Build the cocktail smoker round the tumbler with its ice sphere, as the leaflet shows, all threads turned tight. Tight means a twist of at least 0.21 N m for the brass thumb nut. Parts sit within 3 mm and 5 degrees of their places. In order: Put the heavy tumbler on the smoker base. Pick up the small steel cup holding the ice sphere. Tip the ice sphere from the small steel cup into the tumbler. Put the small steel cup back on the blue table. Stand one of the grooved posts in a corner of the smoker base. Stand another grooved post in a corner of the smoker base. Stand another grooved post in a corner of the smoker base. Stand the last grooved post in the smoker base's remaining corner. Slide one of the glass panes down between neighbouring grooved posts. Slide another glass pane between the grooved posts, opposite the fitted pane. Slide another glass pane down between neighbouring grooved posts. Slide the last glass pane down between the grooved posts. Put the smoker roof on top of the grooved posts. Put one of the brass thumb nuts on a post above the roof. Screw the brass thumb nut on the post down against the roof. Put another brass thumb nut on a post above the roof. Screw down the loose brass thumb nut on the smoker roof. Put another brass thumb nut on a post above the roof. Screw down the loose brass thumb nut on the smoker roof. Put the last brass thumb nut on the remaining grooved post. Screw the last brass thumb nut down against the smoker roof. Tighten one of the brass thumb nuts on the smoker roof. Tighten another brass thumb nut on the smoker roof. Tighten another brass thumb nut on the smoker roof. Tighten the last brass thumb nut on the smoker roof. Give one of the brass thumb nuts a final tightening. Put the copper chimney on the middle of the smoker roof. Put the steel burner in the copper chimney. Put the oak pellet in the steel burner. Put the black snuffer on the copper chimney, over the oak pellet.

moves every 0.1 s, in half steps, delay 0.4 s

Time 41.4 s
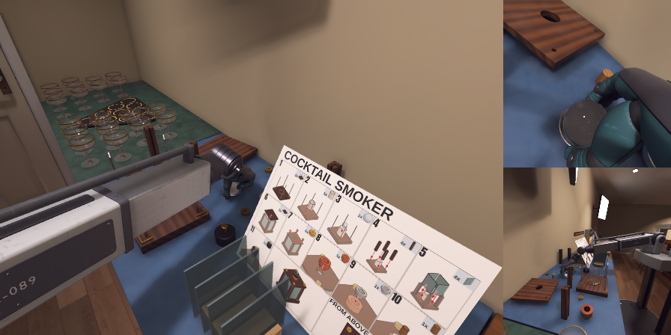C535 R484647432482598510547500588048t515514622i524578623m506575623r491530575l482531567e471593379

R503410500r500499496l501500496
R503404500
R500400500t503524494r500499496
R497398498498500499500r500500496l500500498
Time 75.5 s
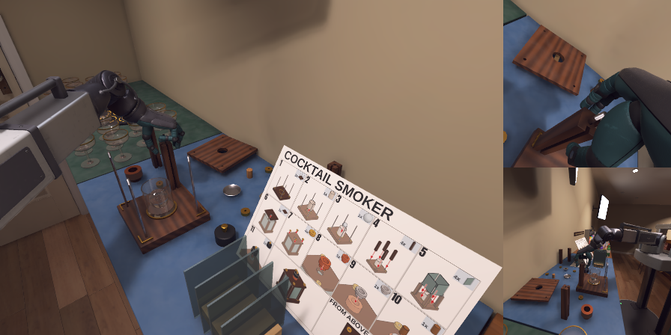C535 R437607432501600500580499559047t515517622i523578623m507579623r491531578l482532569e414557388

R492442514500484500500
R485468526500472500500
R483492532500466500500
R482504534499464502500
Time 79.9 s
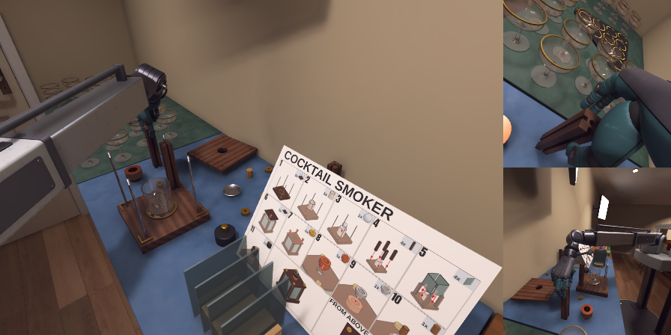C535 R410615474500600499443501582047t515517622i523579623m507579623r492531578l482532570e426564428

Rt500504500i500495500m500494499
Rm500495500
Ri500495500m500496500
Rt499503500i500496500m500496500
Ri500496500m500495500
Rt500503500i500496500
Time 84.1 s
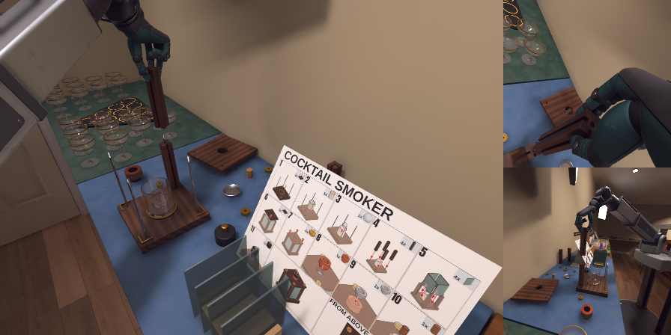C535 R440554430500600500532500595022t515527622i524564623m507564623r492529564l483531557e429513380

R546488439498536499500
R545492441497536500500
R542504444497536500500
R537516451500530500500
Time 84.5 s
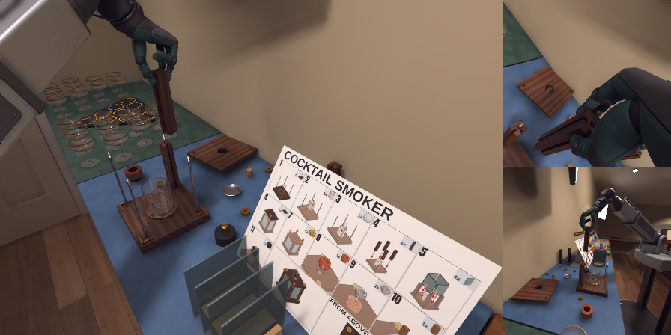C535 R449552417500600501558499582022t516527622i524564623m507564623r492529564l483531557e430512369

R524532468500520500500
R514540485
R505528496497502500500
R503510500
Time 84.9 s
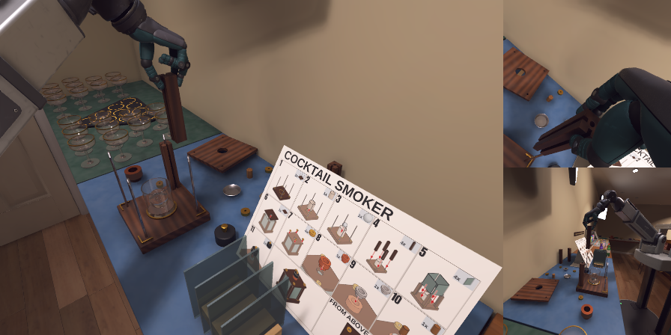C535 R458552405500600501576500565022t516527622i524564623m507564623r492529564l483531557e432513362

Rt502523492i498487497m499488496
R503500500t502519494i498490497m499491496
hold
Rm499490496
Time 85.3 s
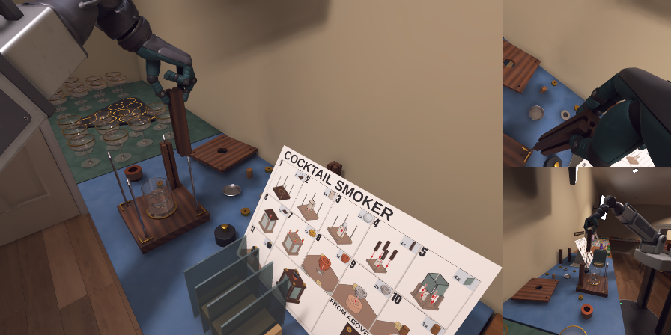C535 R459558403500600500579500561022t516527622i524564623m507564623r492529564l483531557e432517361

hold
R504500501
hold
hold
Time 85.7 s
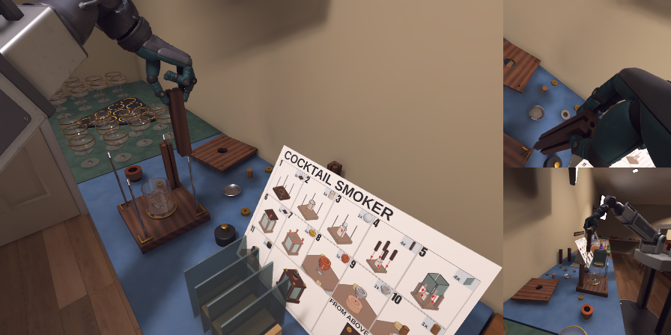C535 R459558403500600500579500561023t516526622i523564623m507564623r492529564l483531557e432517361

R503500500
hold
R506502499
R508504499
R510506497
R510508497
R507506498
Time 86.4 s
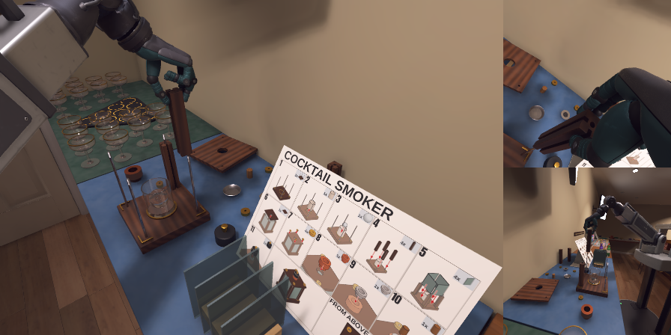C535 R459558403500600500579500561023t516526622i523564623m507564623r492529564l483531557e432518361

R504506501
R503506500
R503508500
R503508500
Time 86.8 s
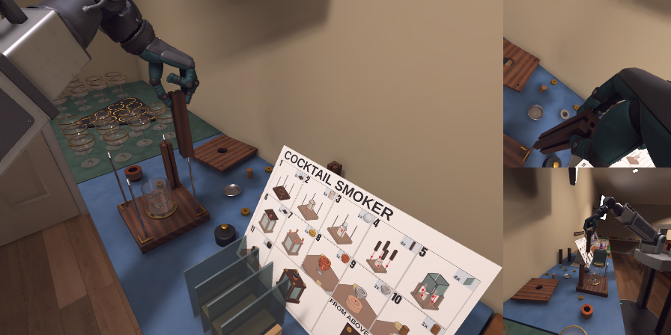C535 R461560402500600500579500561023t516526622i523564623m507564623r492529564l483531557e433519360

R502508501t501520493
R499506502t501523492i498488497m499489496
R496506505t501526490i498487497m499488495
R494504505t502527489i498486496m499487494
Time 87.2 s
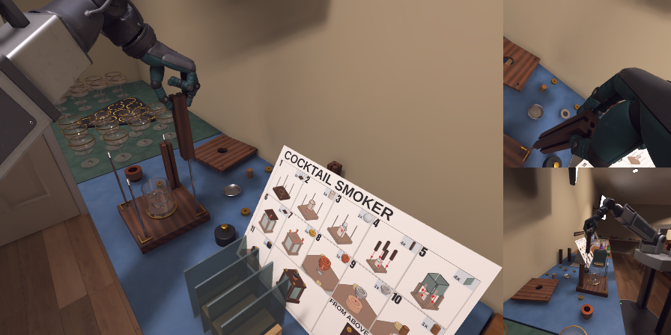C535 R461561402500600500579500562023t516526622i523564623m507564623r492529564l483531557e433520360

R494504505
R496506505
R500508503m499488495
R503508500
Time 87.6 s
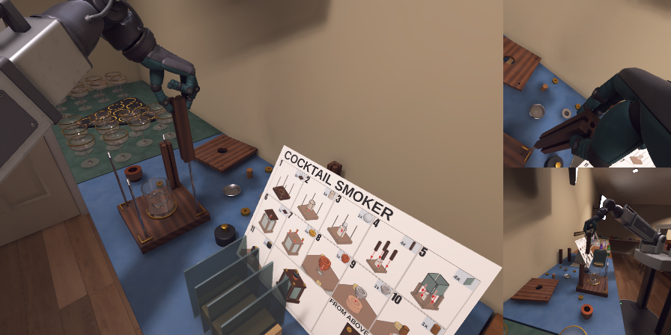C535 R460563403500600500579500561022t515527622i523564623m506564623r492529564l483531557e432521361

R503508500
R506508499
R508508499
R510508497t501523491i499488497m500489496
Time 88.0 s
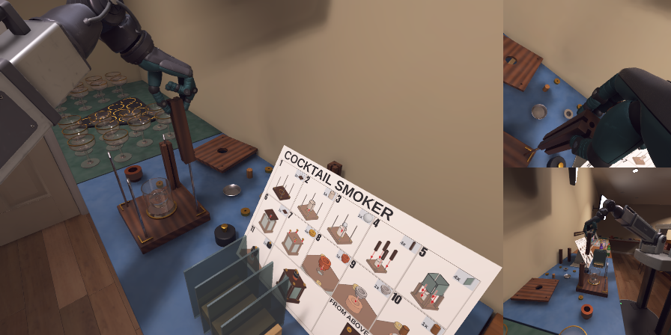C535 R458564404500600500579500561022t515527622i523564623m506563622r492529564l483531557e431523361

R508506499t501519494i499490498m500491497l501500500
hold
hold
R503502500l500500501
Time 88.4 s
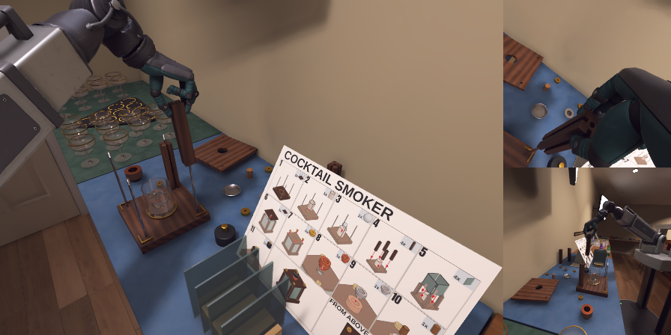C535 R459566404500600500579500561022t515527622i523564623m505563623r492529564l483531557e432524361

R503512500
R504526501498498499500
R504536501
R504542501497496500500
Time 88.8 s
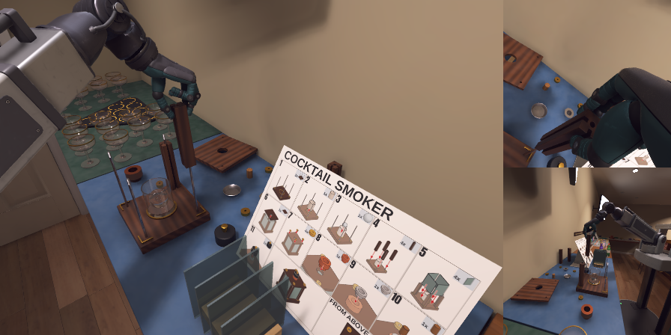C535 R460567403500600500579500561023t515527622i523565623m506564623r493529564l483531556e433525361

R503554500497496500500
R503566500496496499500t501521493i499489497m500490496
R503574500497496500500t501523492i499488497m500489496
R502576501t502526490i499486496m500487494
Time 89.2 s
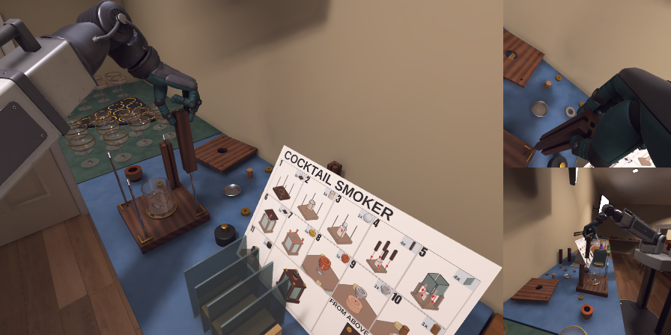C535 R460573404500600499578500562023t515527622i523565623m506564623r492529564l483531556e433531361

R503574500500500500500t502527489
R503572500
R503560500
R501546498
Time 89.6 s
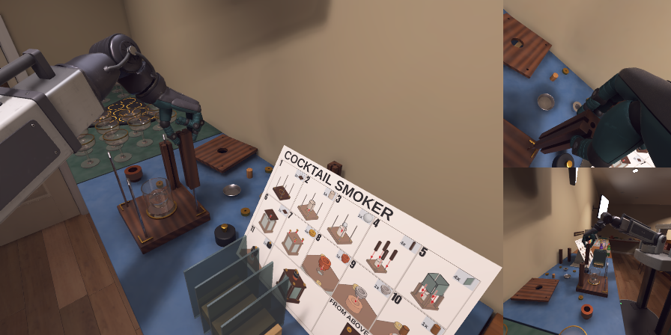C535 R460588404500600497576502565022t514527622i523564623m506564623r492529564l483531556e433543361

R501532498
R502522501
R503516500
R503512500t503519494i498490497m499490496l501500500
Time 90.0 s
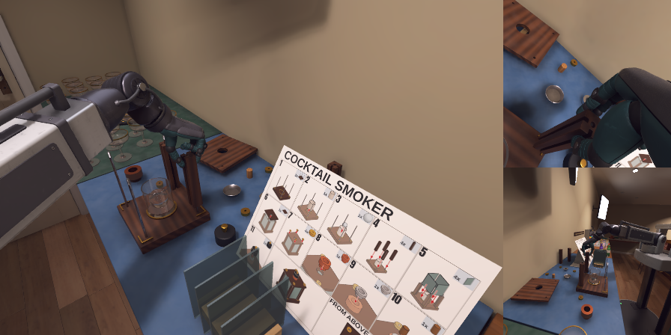C535 R460602403501600496576502565022t514527622i524564623m507564623r492529564l483531556e433554360

R503512500t504521493i498488497m499489496
Rt504523491i498487496m499487495
Rt505526490i498485496m499486494
hold
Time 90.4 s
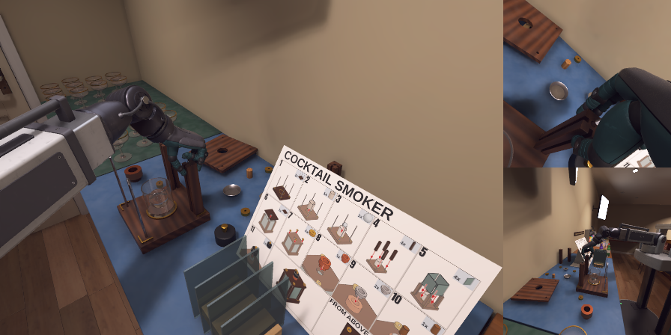C535 R460606403501600497576501565022t514527621i524564623m507564623r492529564l483531556e433557361

hold
R501506498500504500500
R500504497502508501500
R500508497
R500512497500504500500
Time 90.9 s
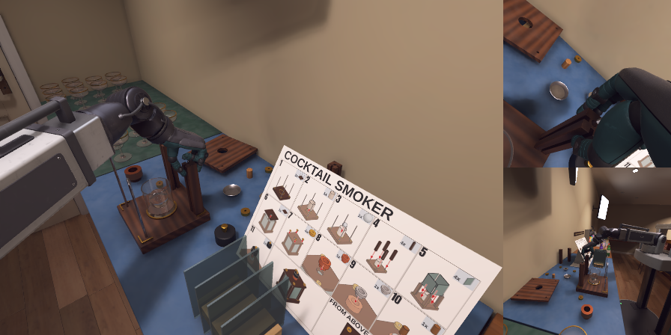C535 R460607403501600497576501565022t514527621i524564623m507564623r492529563l483531556e433557361

R503500500500500500500
R503500500499500502500
hold
R500500500
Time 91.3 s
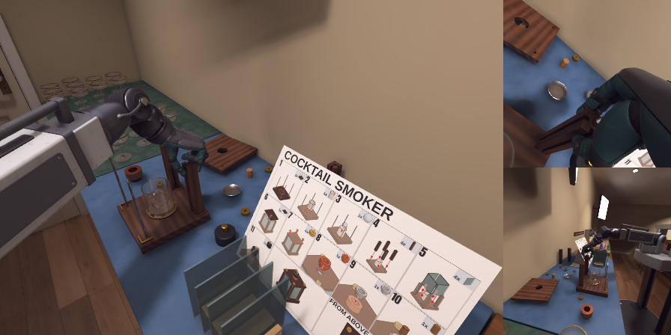C535 R460607403501600498578501562022t514528621i524565623m507565623r492529563l483531556e432557360

hold
hold
hold
R500502497t506525490
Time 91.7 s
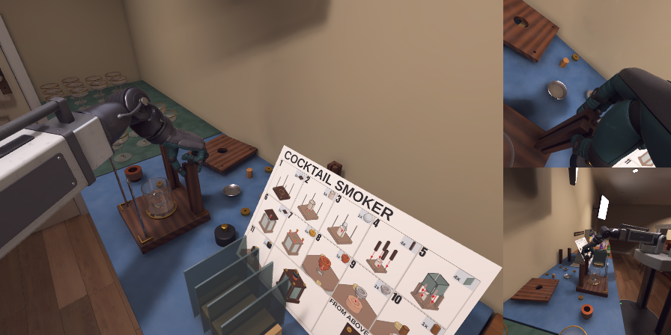C535 R460607403501600497579501562022t514528621i524565623m507565623r492529563l483531556e432557361

R500506497
R498510496
R497514498
R503498500
R500496500t504524491i497482495m498485494
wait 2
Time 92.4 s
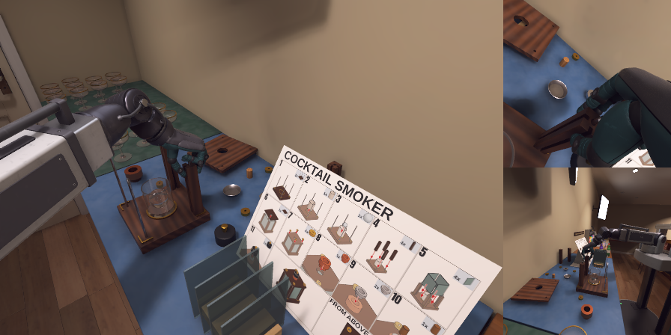C535 R460608403501600498579501562022t516529621i524566623m507565623r492529563l483531556e432558360

hold
hold
R503500500t502524491i499482495
hold
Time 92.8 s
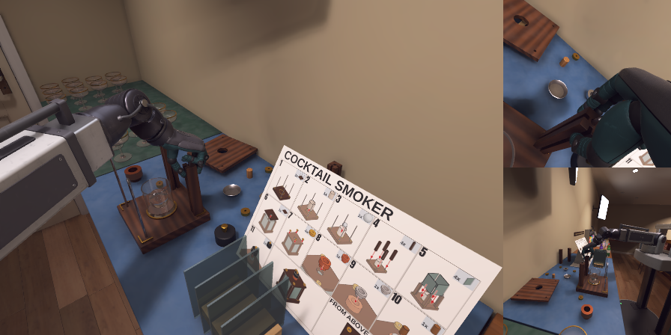C535 R460608403501600497579501562022t517528621i522566623m505564623r492529563l483531556e432558360

hold
hold
hold
hold
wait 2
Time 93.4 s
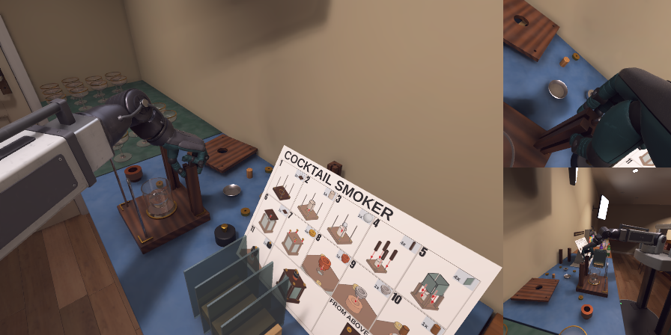C535 R460608403500600497579501562022t516528621i523566623m505564623r492529563l483531556e432558361

Rt501525490
Rt500514496i499490498m500492497
Rt500501500i500499500m500499500r500500499
Rt501499500i500501500m500501500r500500499
Rr499500500
Rt501500500i500501500m500500499r499500500
Rt500499500m500500499r499500500
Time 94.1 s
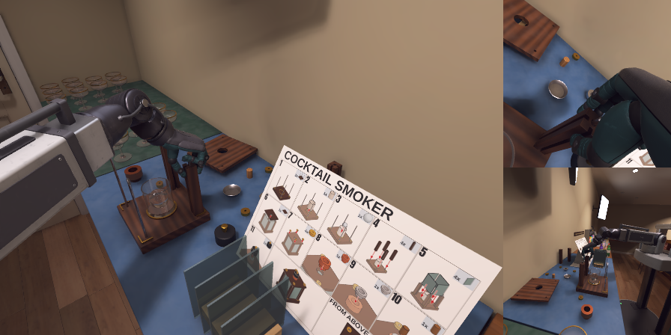C535 R460608403500600497579501562023t515528622i523566623m505565623r493529563l483531556e432558361

Rt500496500i500504500m500504500r500500499
Rt500493500i500508500m500510500r500501505l500499505
Rt499491500i500510500m500512500r500501506l500500508
Rt499494500i500507500m501508500l500500508
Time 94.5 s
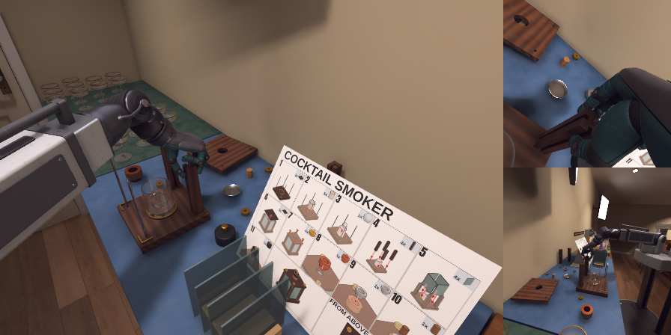C535 R460608403500600497579501562027t516526622i523568623m505567623r492529564l483531556e432558360

Rr499499506l500502508
Rr499500506
Rl500501505
Rr500501503l500501504
